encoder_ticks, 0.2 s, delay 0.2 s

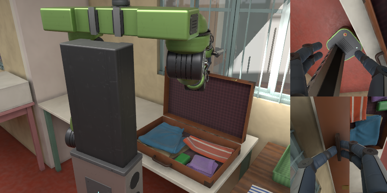R joints -12 56 70 -13 -87 -159, 775 -88 1245, 2 4 -100, -98 20 -1, 3, tips 0 -10 142, 12 10 145, -12 10 144. L joints 9 -26 132 27 -92 128, 297 222 953, -18 9 -98, 64 -75 -18, 69, tips 0 44 145, 12 -43 147, -12 -42 146. Torso joints 739. Base. Camera -680 -507 1699, 79 47 -39, 50 -86 -2
1907,2683,2839,1898,1062,237,3,0,-10,142,12,10,145,-12,10,144,2152,1756,3548,2354,996,3500,69,0,44,145,12,-43,147,-12,-42,146,739,0,0,2048

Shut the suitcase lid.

1884,2610,2990,1868,1012,230,0,0,6,134,12,-4,139,-12,-2,139,2151,1756,3548,2354,996,3500,69,0,43,145,12,-43,146,-12,-43,146,739,0,0,2048
